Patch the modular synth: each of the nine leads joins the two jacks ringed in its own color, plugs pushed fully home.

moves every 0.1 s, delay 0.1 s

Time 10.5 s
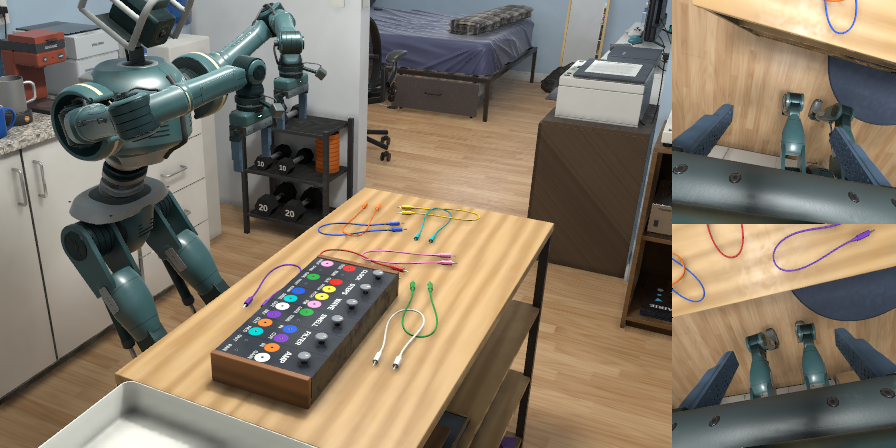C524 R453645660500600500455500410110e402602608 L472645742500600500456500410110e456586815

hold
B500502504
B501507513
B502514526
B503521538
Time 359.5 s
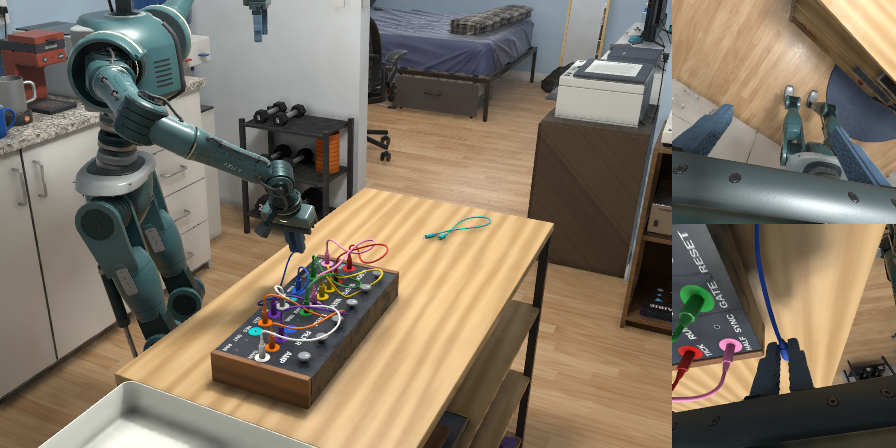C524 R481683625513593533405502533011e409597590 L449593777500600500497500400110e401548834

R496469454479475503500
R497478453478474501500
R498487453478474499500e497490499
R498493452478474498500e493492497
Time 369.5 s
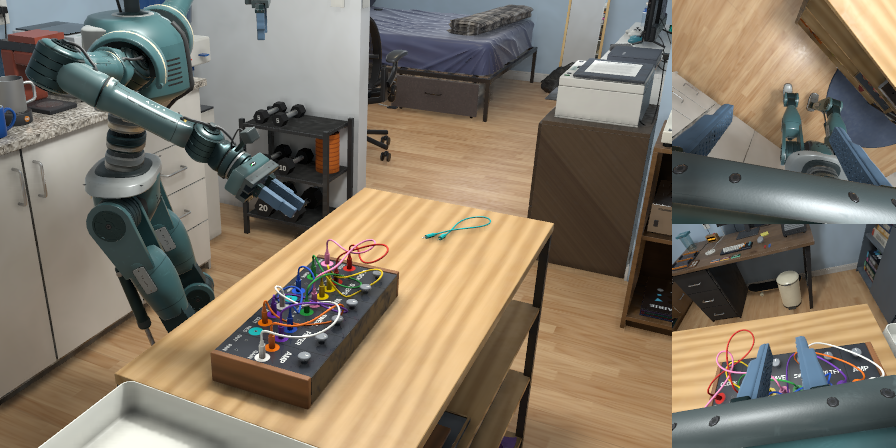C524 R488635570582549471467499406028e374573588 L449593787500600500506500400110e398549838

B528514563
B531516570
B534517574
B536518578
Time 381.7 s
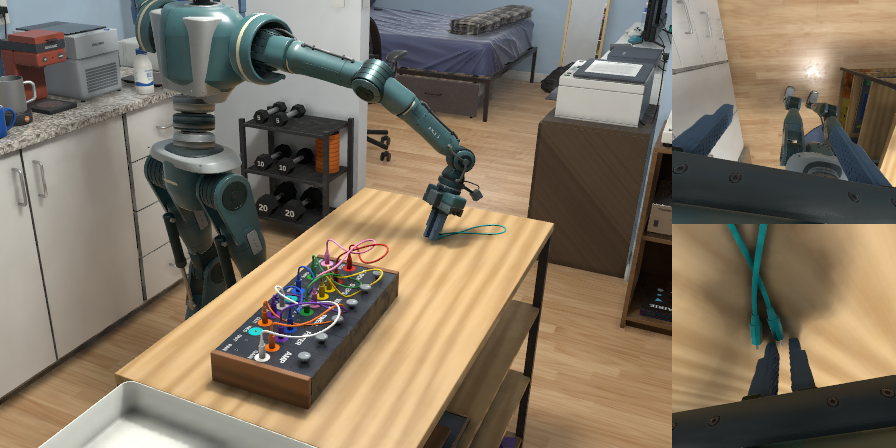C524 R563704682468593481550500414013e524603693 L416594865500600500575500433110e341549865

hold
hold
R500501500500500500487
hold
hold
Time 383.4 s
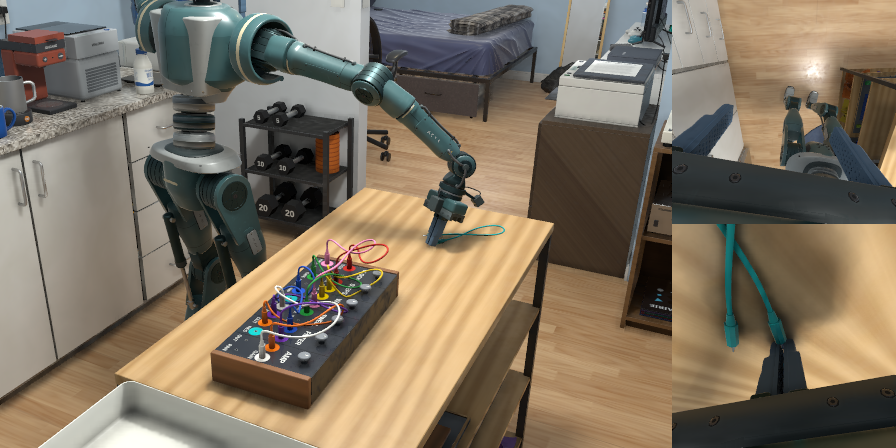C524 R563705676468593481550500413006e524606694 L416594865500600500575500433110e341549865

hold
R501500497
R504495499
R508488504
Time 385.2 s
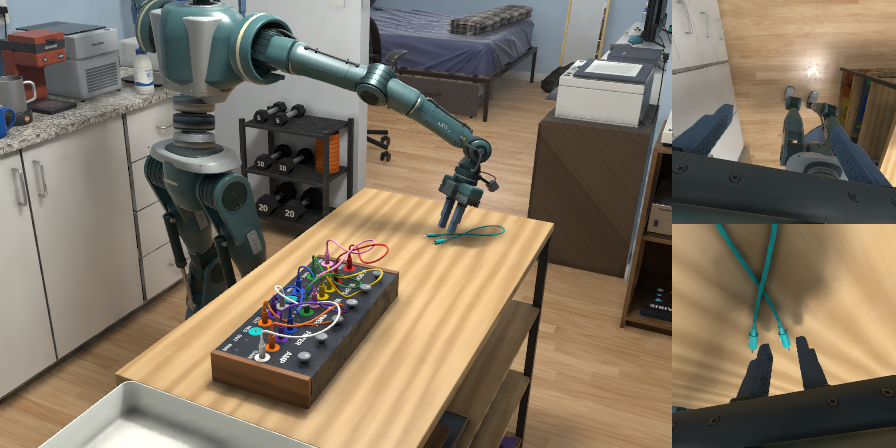C524 R573698682468593481551500414028e527608700 L416594865500600500575500433110e341549865

R495515497500499500500
R497513498
R498510499500500500500
R499508500
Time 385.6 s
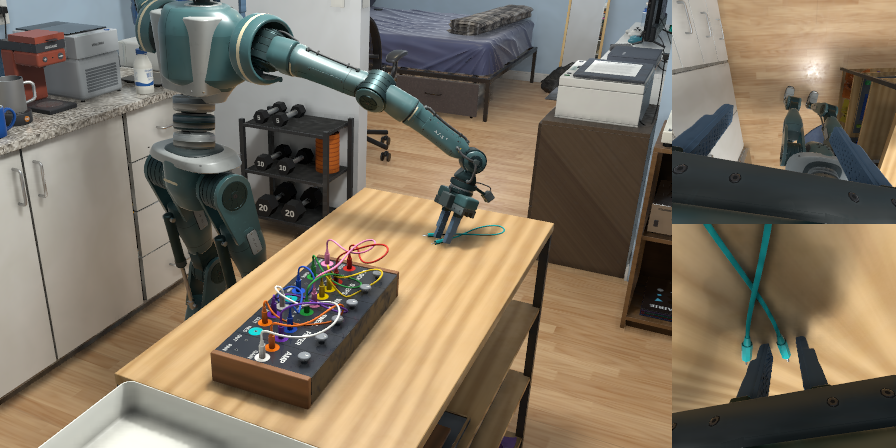C524 R571704680468593481552500414028e527612702 L416594865500600500575500433110e341549865

hold
R499506500500500501472
hold
hold
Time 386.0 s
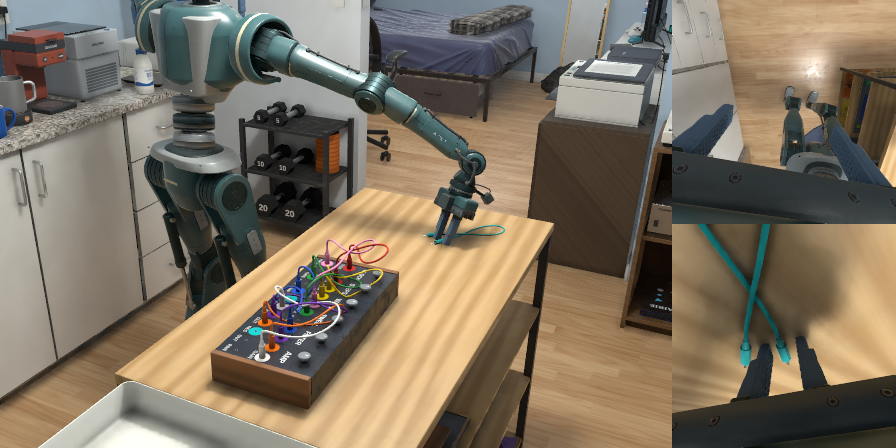C524 R571705680468593480551499414024e527614703 L416594865500600500575500433110e341549865

hold
hold
hold
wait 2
R500492501500499500500
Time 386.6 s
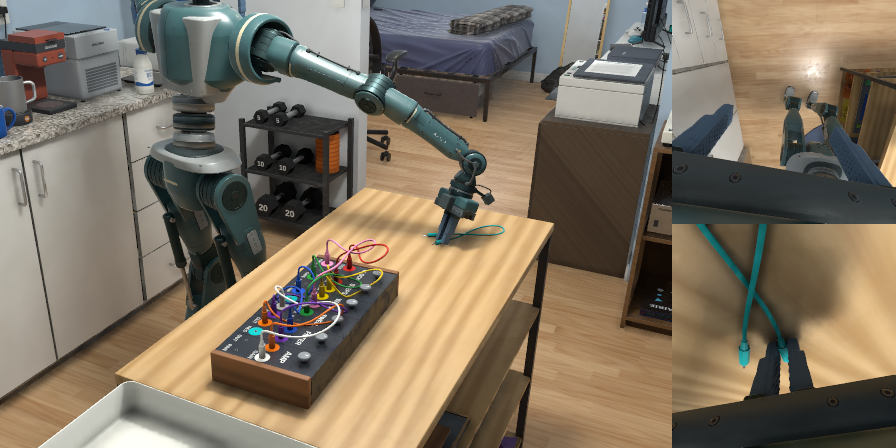C524 R571705680468593480551499414011e527614703 L416594865500600500575500433110e341549865

R501477500501500499500
R502462499502502495500
R500453502504504492500
R501445504507507486500
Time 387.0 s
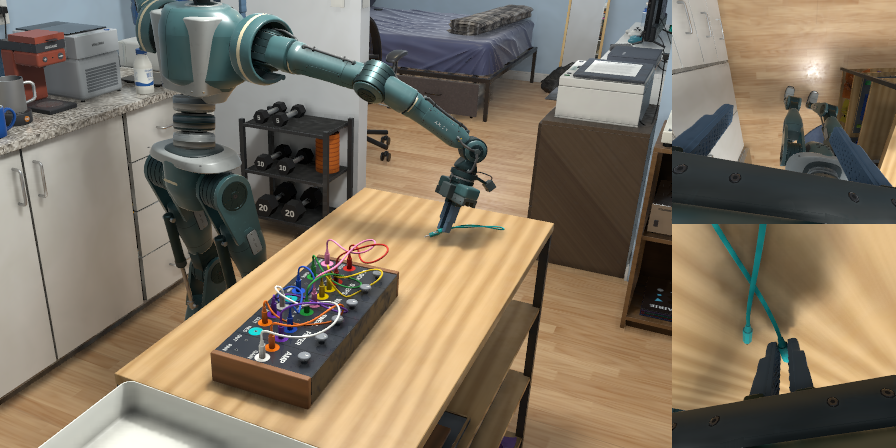C524 R571694680472594482550499413011e525604695 L416594865500600500575500433110e341549865

R502440506510509482500e451475441
R502435507511510478500e442486444
R502433507511511475500e441494455
R503432507510512474500e444497467
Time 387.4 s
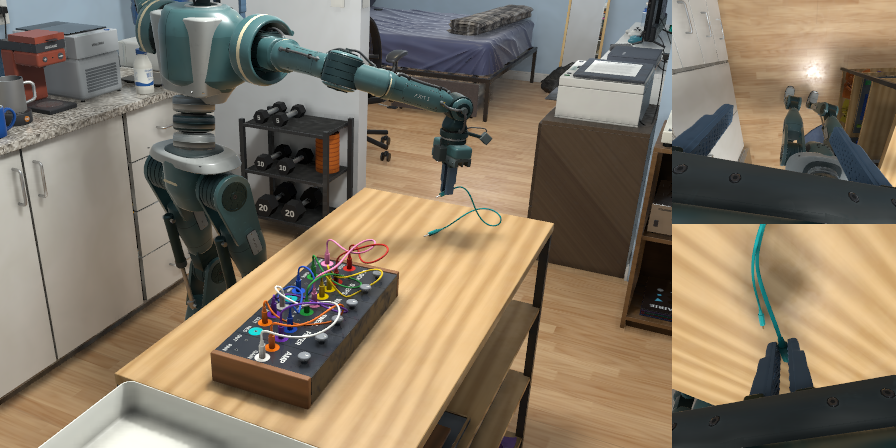C524 R572668683499600498538498407011e506592671 L416593865500600500574500433110e342549865

R504430506509512474500e448501474
R504430506508511474500
R504430505507511473500
R504429504505511472500
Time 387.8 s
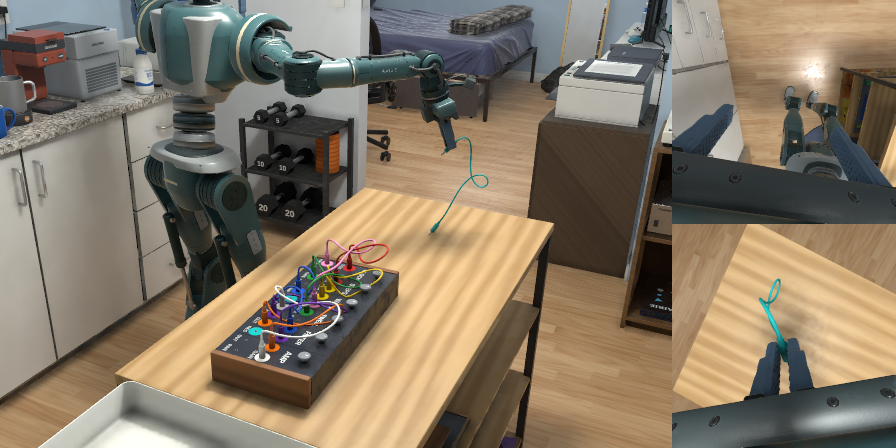C524 R574639685538592507521499402011e484592659 L416594865500600500575500433110e341548865

R504428504504512472500e473504494
R504427504503512472500e480507496
R503428503502511472500e487507498
R502430502500511473500e493504499
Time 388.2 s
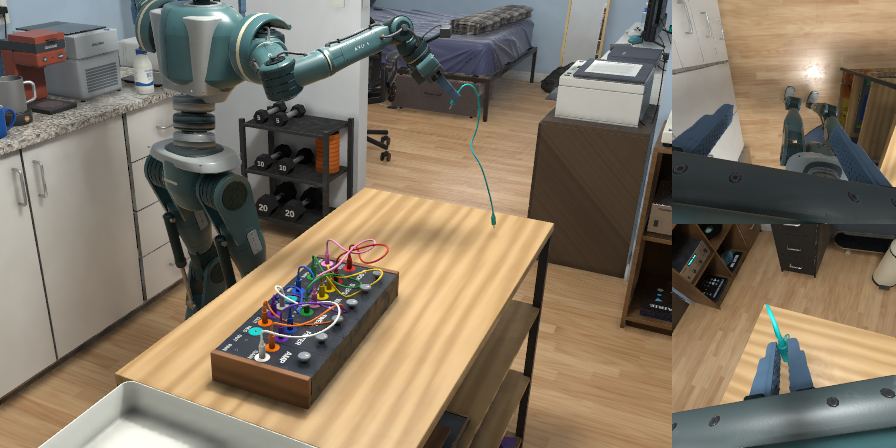C524 R575608687573569501503499400011e472594656 L416594865500600500575500433110e341548865

R501436502499510476500e500503500
R501447501499508480500
R501461500499506485500
R501480500499504492500
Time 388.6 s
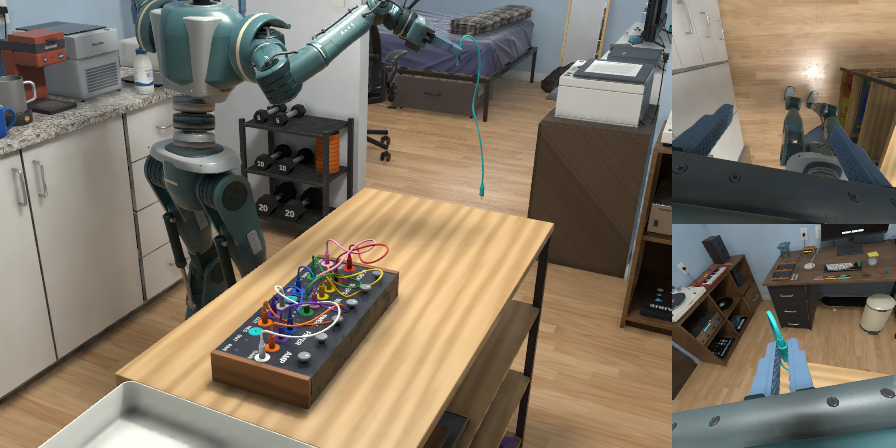C524 R575583687590542490489500401011e471595655 L416594865500600500574500433110e341548865

hold
hold
hold
hold
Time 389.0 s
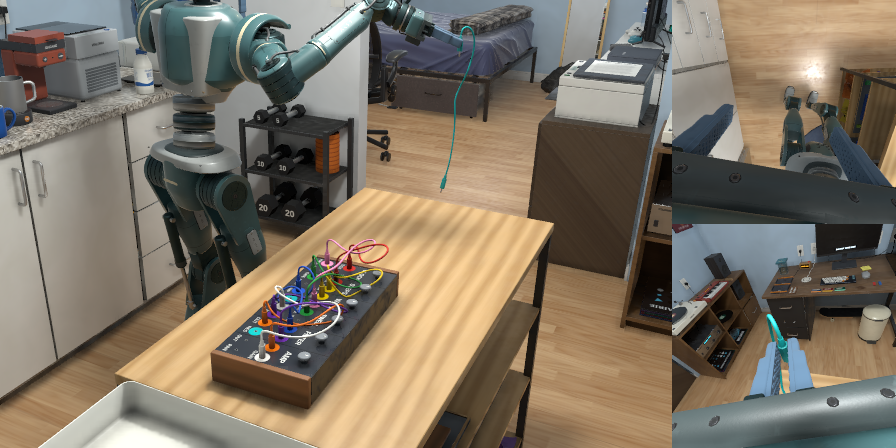C524 R575579687592538488487500401011e471595656 L416594865500600500575500433110e341549865

hold
R500500500
hold
hold
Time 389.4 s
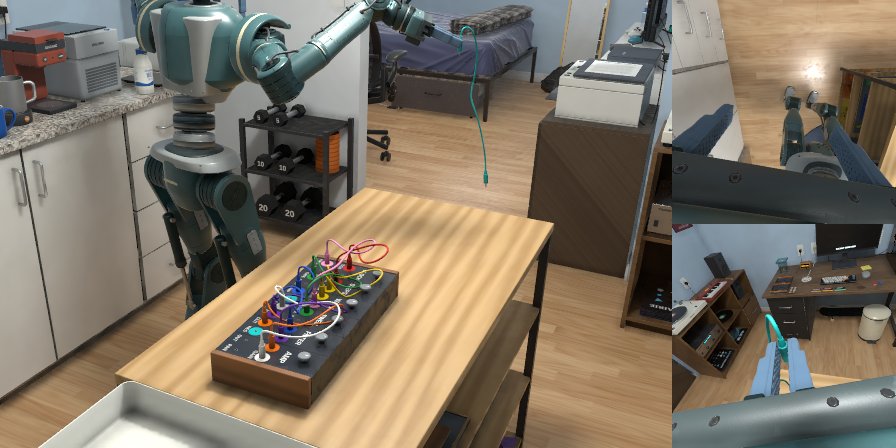C524 R575579687592538488487499401011e471595656 L416594865500600500575500433110e341549865

hold
hold
hold
hold
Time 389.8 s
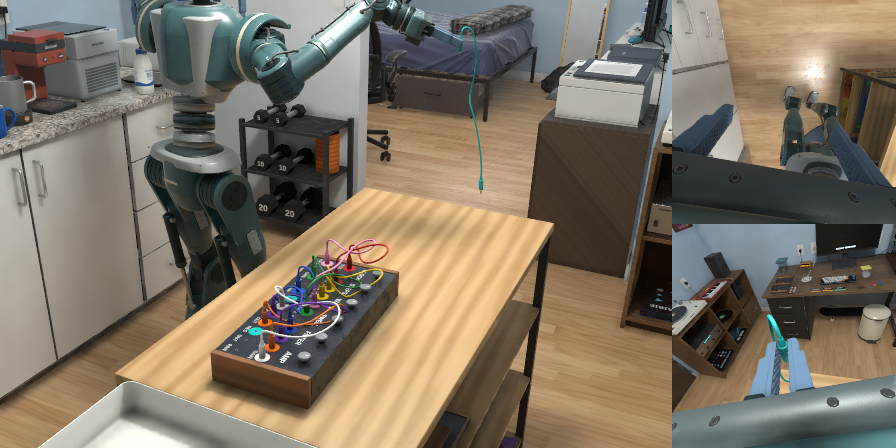C524 R575579687592538488487499401011e471595656 L416594865500600500575500433110e341549865

hold
hold
hold
hold
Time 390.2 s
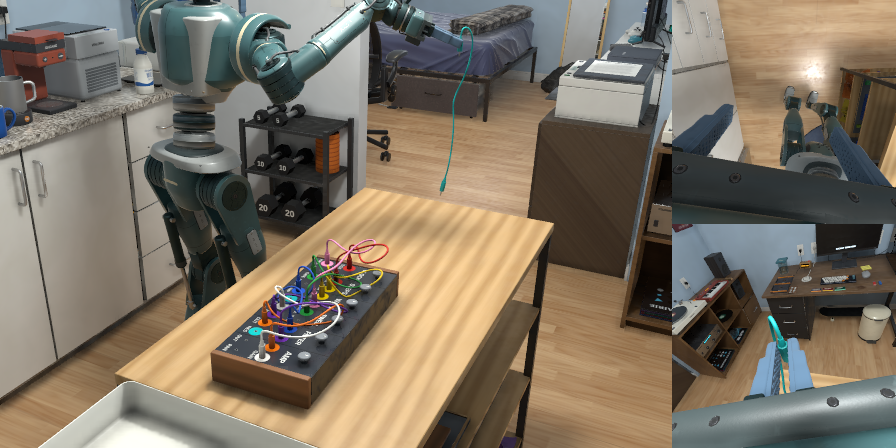C524 R575579687592538488487499401011e471595656 L416594865500600500575500433110e341549865

hold
hold
hold
hold
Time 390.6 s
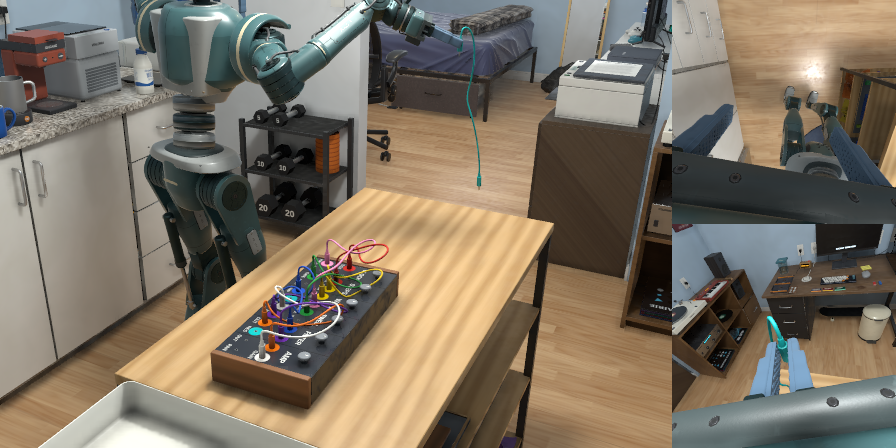C524 R575579687592538488487499401011e471595656 L416594865500600500575500433110e341549865

hold
hold
hold
hold
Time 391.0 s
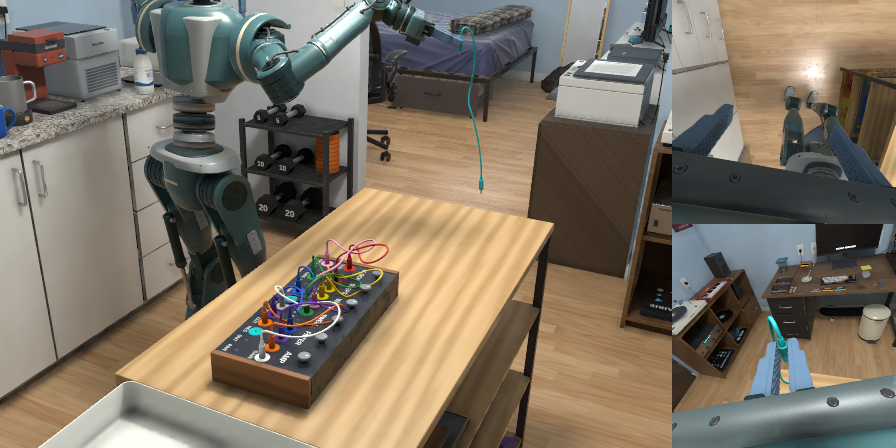C524 R575579687592538488487499401011e471595656 L416594865500600500575500433110e341549865

hold
hold
hold
hold
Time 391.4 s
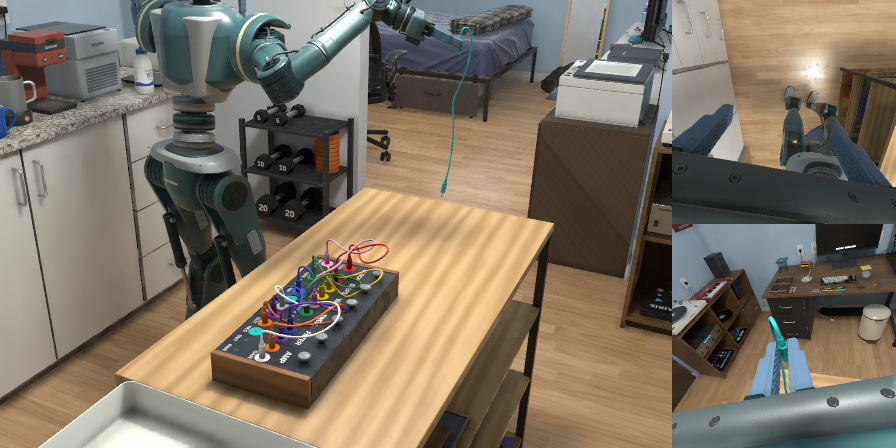C524 R575579687592538488487499401011e471595656 L416594865500600500575500433110e341549865

hold
hold
hold
hold
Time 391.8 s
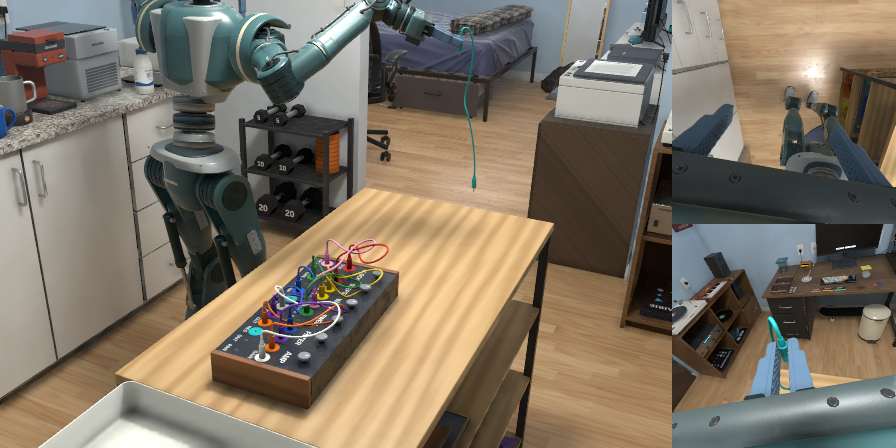C524 R575579687592538488487499401011e471595656 L416594865500600500575500433110e341549865

hold
hold
hold
hold
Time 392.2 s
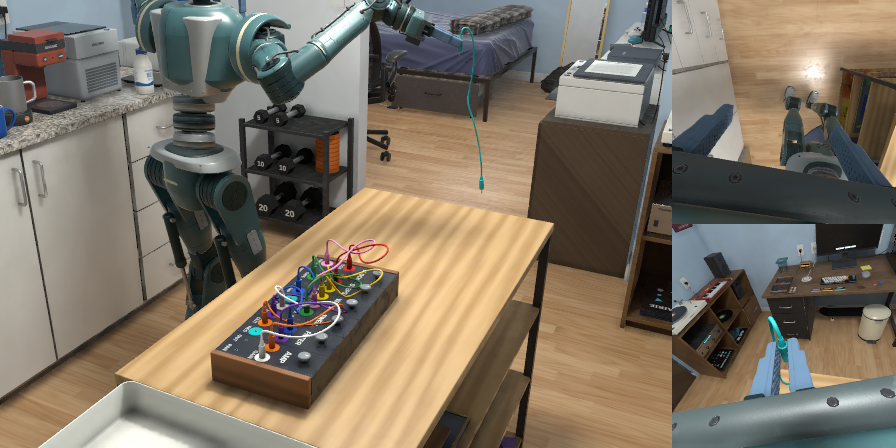C524 R575579687592538488487499401011e471595656 L416594865500600500575500433110e341549865

hold
hold
hold
hold
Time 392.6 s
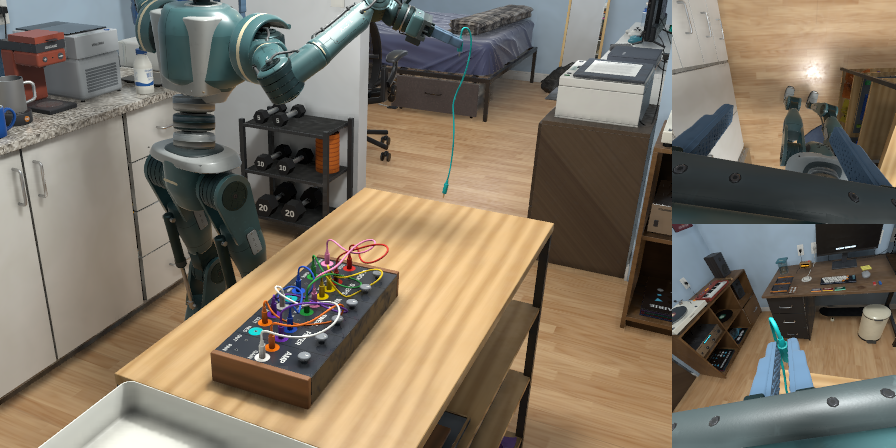C524 R575579687592538488487499401011e471595656 L416594865500600500575500433110e341549865

hold
B499499497
B495498489
B490496478
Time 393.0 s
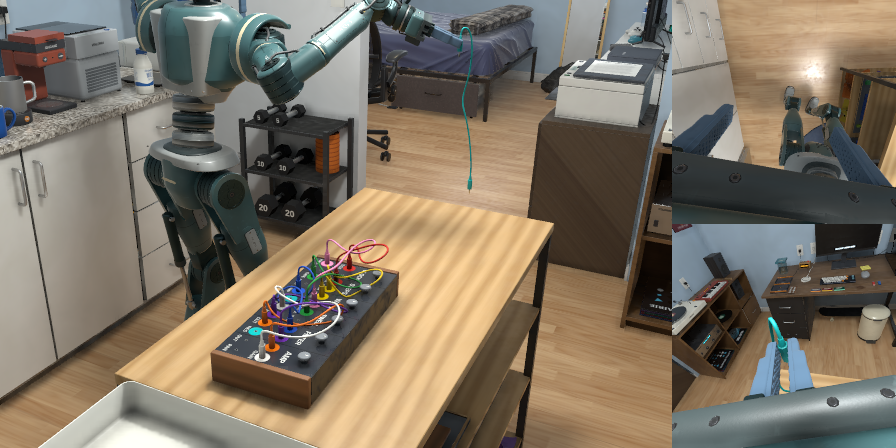C524 R575579686592538487486499401011e471595655 L417594865500600500574500433110e342549865

B484493468
B479491458
B475490448
B471488439
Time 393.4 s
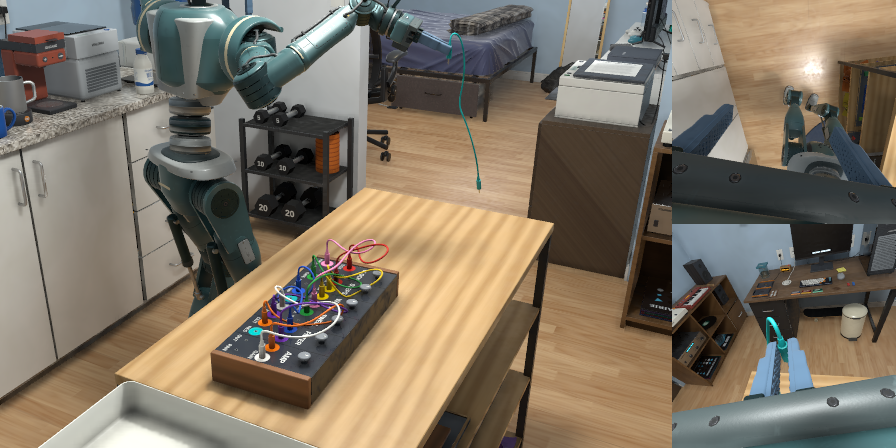C524 R564580662590538478476499403011e460595644 L424594856500600500567500426110e349549864

B468487433
B465486427
B463486423
B461486421
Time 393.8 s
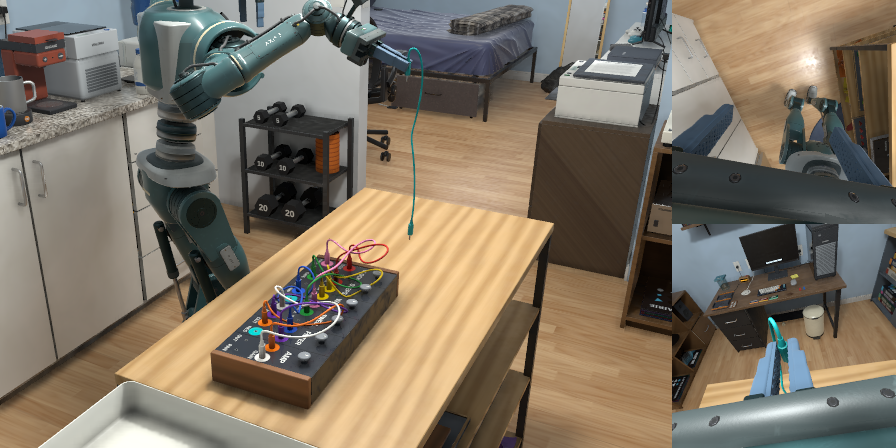C524 R534580617583538460457499410011e430595622 L438594836500600500550500413110e364548860

B461485420
B461485418
B462486421
B464486425
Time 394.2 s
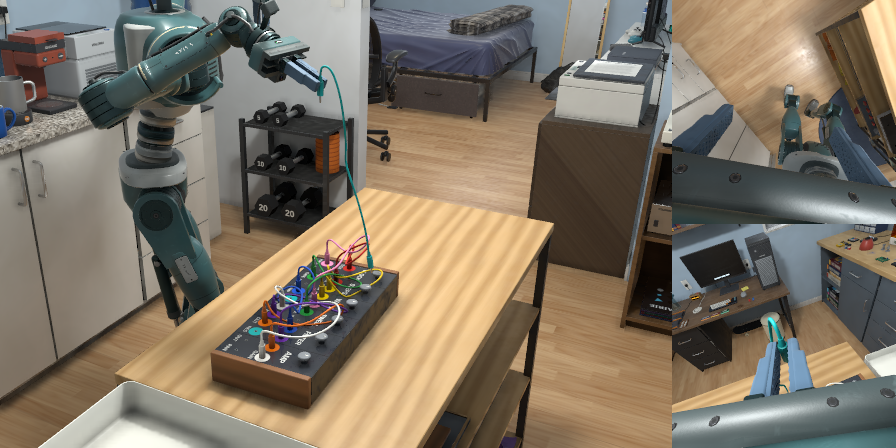C524 R489580575571538441437500423011e389595605 L447593810500600500528500404110e382548851

B467487431
B469488435
B473489443
B477491452
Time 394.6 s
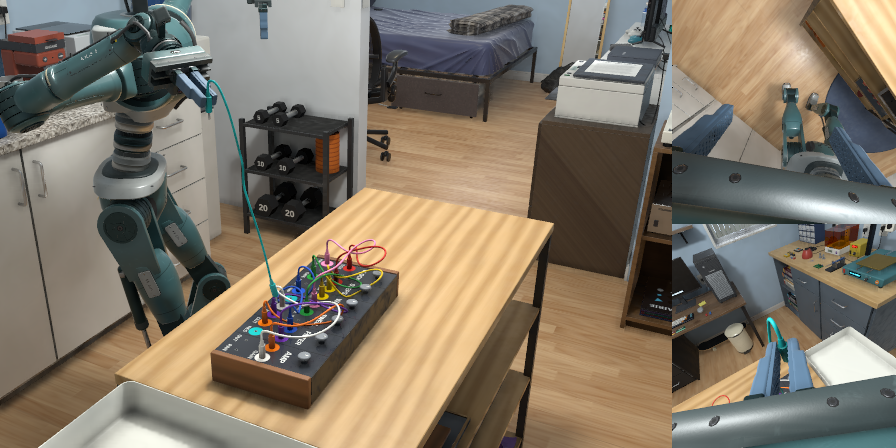C524 R444580549558538428422500437011e351595598 L450593787500600500508500400110e395548840

B482492462
B487494472
B492496483
hold
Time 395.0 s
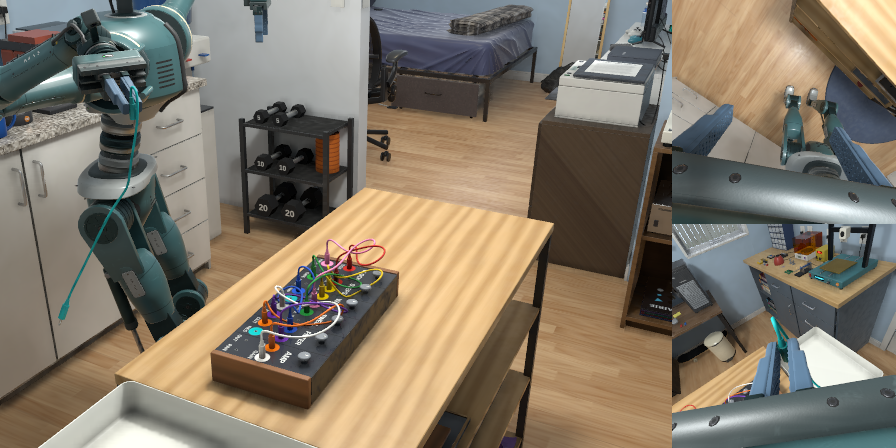C524 R418580539550538422416500445011e328595597 L450593775500600500498500400110e401548832

hold
hold
hold
hold
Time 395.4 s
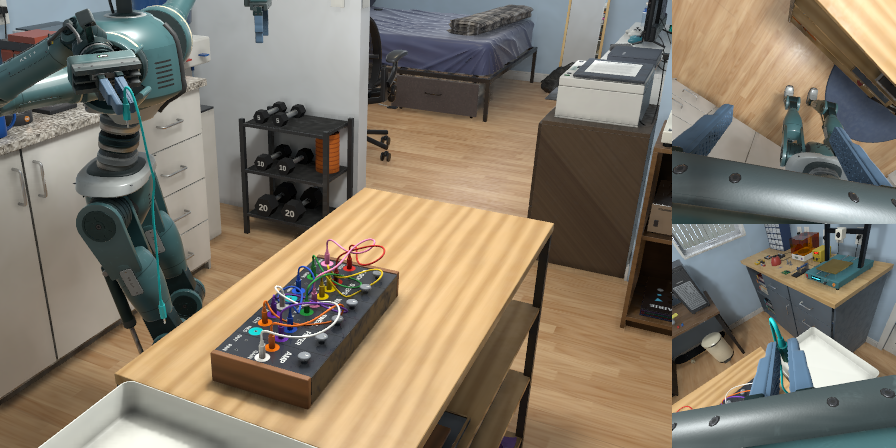C524 R418579539550538422416499446011e326595597 L450594775500600500497500400110e402549832

hold
hold
hold
hold
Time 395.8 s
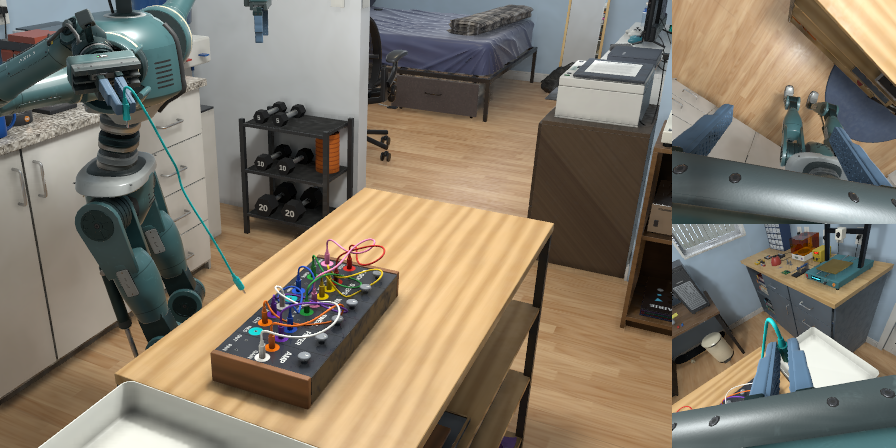C524 R418579538550538422416499446011e326595597 L450594775500600500497500400110e402549832

hold
hold
hold
hold
